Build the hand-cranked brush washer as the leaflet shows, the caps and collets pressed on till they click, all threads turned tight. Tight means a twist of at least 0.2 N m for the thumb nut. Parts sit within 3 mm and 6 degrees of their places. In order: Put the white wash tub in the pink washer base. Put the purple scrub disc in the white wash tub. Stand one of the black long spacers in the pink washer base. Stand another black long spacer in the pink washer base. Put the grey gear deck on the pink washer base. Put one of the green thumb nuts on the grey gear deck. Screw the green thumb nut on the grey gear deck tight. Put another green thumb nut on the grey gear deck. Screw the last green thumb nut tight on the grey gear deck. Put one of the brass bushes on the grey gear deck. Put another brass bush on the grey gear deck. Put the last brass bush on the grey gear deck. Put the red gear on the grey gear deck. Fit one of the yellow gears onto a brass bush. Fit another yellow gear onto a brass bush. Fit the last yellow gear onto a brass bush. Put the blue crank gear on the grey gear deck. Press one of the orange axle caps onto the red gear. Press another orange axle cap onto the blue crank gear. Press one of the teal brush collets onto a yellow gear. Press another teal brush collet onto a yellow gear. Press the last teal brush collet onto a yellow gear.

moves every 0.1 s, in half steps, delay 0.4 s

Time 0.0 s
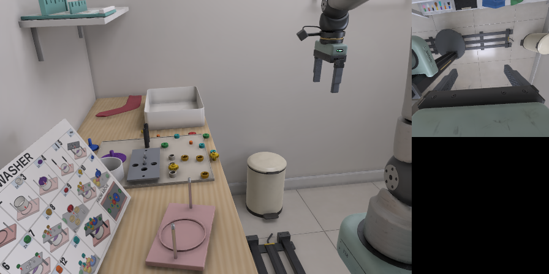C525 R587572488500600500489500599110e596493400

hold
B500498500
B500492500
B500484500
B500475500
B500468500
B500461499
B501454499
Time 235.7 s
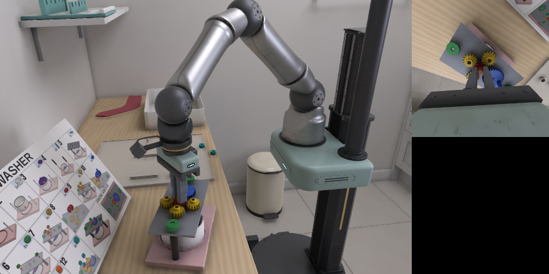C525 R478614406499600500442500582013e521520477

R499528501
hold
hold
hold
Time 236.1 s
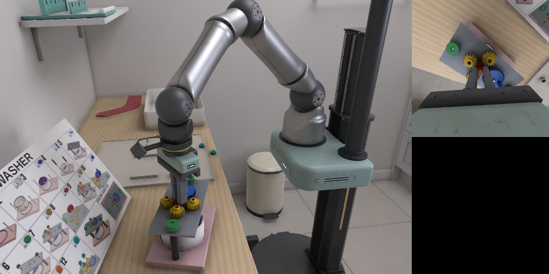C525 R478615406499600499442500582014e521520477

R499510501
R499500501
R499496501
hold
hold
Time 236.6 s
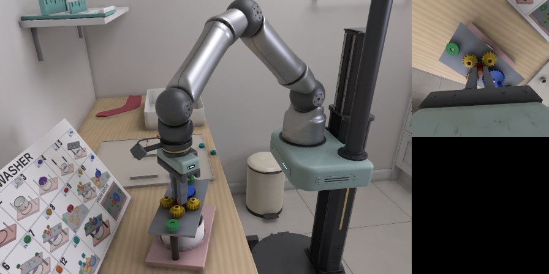C525 R478615406499600499442500581013e521520477

R500498500
R500500500500500500510
R500500500500500500509
hold
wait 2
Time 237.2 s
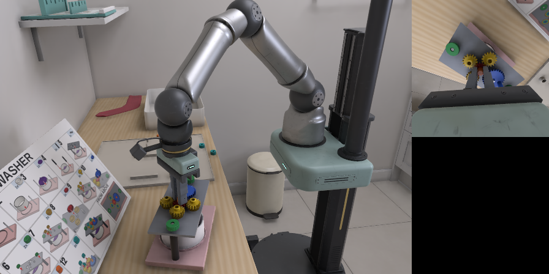C525 R478615406500600500442500582014e521520477

hold
R500474500
R499446504500496500508
R495434523500490500500
R490442546500484500500
R483468574500482500500
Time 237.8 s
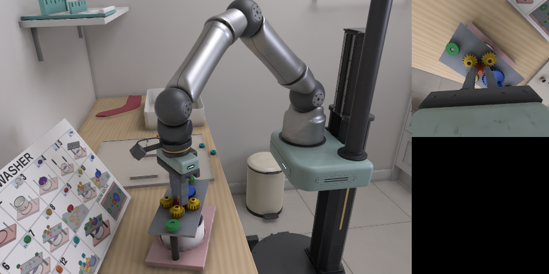C525 R478615406500600500442500582022e521520477

R478496594500482500500
R475512603501482499500e502480565
R475514603501480499500
R475516603500480500500
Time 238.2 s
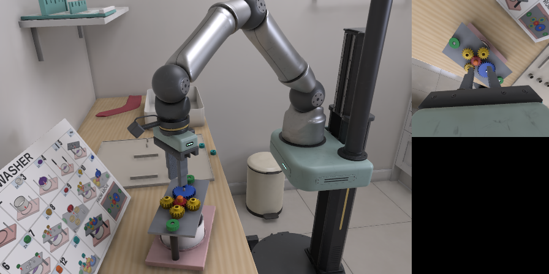C525 R477602411499600500436500577030e525514483

R476518601500482500500
R475518600500482500500
R474518601500482500500
R475516603500482500500
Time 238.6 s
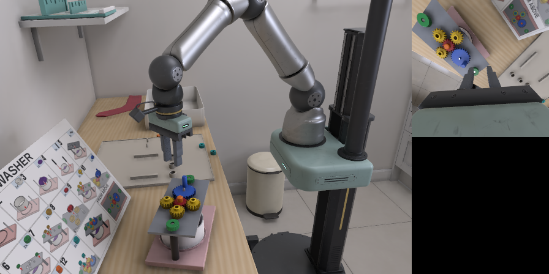C525 R472603433500600500426500567030e526509497

R475516603500480500500
R476516601503480500500
R475518603503482500500
R474518601500482500500e497508552
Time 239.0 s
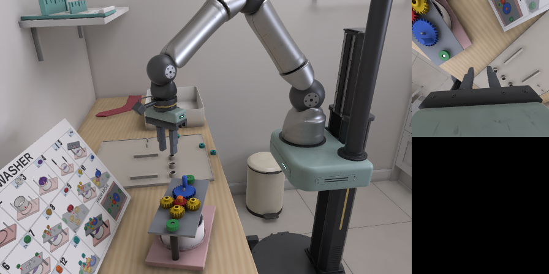C525 R467607456500600499417500555030e528506508

R475518603500482500500e496510554
R476518601500482500500
R475516600500480500500
R475516603500480500500
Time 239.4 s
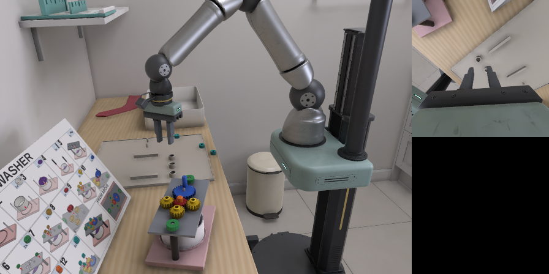C525 R461611479500600500409500542030e529506518

R476518601501482501500
R475518600501482501500
R474516601500482500500
R475516603500482500500
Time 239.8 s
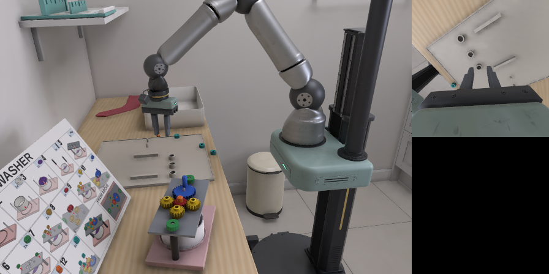C525 R456614502500600500404500528030e528509530

R476518601500482500500
R476518601501482501500e492534555
R475522600501480501500
R476530596500480500500
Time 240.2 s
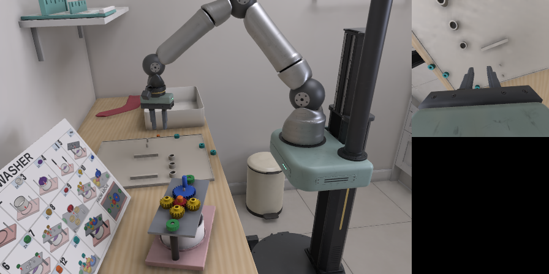C525 R450618525500600500401500514030e527513541

R479542584500482500500
R488554551501488501500
R495558520501492501500
R500550503
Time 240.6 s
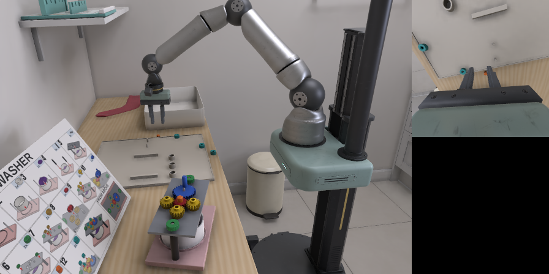C525 R445623548500600500400500499030e525521553

R500534500
R500516497
hold
R500500500
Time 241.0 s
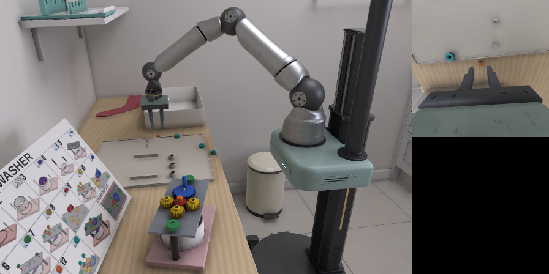C525 R442634560500600500401500489030e521530560

hold
R500502500
R500512500
R500520500
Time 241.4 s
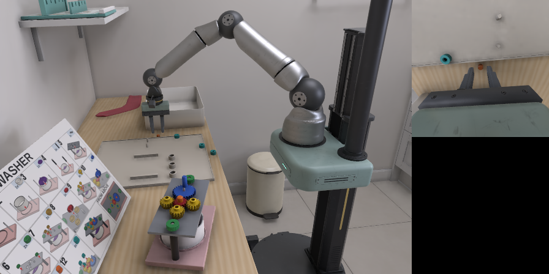C525 R443638560500600500401500489030e520532561

R499524501
R501520501
R500512500
hold
hold
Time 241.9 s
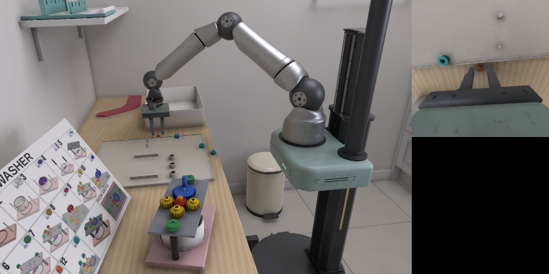C525 R443642560500600500401500489030e519533561

R500500500500500500470
hold
hold
hold
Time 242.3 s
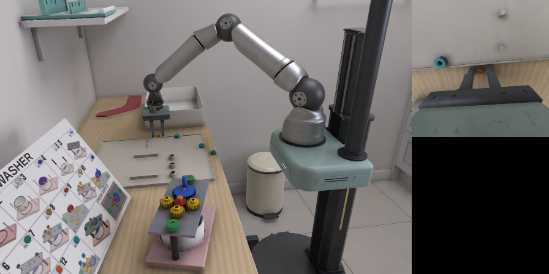C525 R442644560500600500401500489030e518535561

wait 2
R500474500
R501446496
R509436473
R517442447
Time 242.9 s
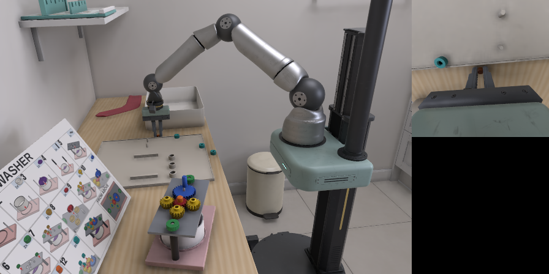C525 R443644560500600500401500489013e518535561

R522454424
R525468409499502499500
R526476401e511466461
R526476401500502500500e510468460
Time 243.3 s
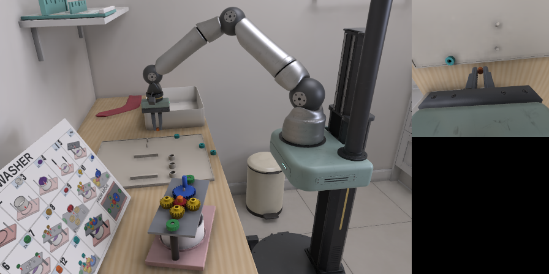C525 R444633556500600500401500489013e521529559

R526476401e508470456
R526476401e508472456
R526476401499502499500
R526476401
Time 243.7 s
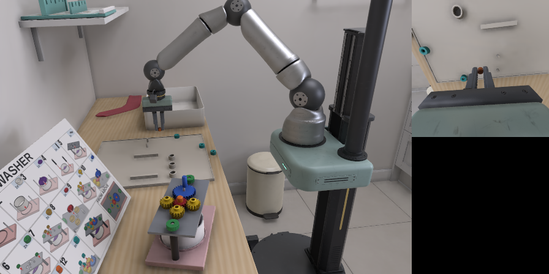C525 R449626536500600500401500490013e524519550

R526478401
R528478400
R526476401500502500500
R526476401
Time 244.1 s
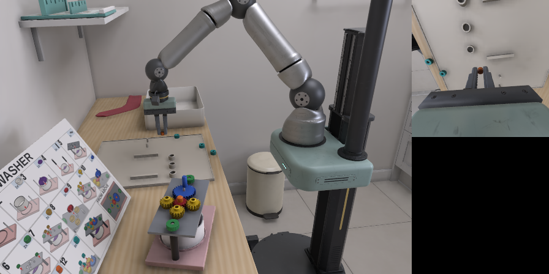C525 R455620514500600500400500491013e526513540

R526476401
R526478401
R526476401500502500500
R526476401e495500462
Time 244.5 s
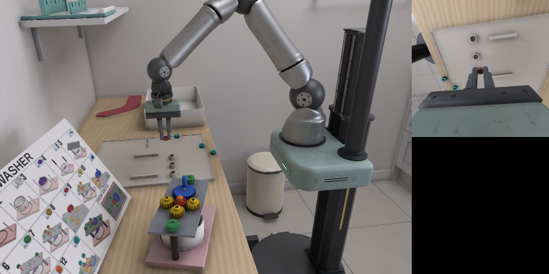C525 R461615491500600500400500492013e528509529

R526478401
R525478403
R526476401500502500500
R526478401
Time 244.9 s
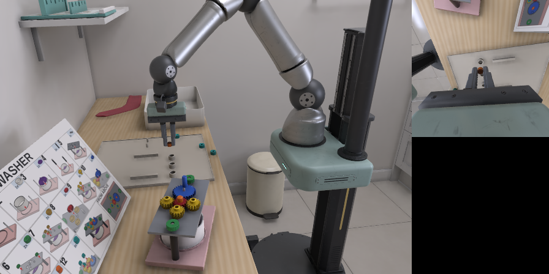C525 R467610469500600500400500493013e529506519

R526478401
R526478401499502499500
R527480404
R524488410
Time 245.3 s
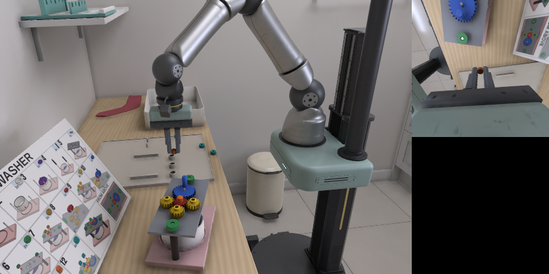C525 R472604447500600500400500494013e527507510

R518508432
R510528457
R505534480
R503528494
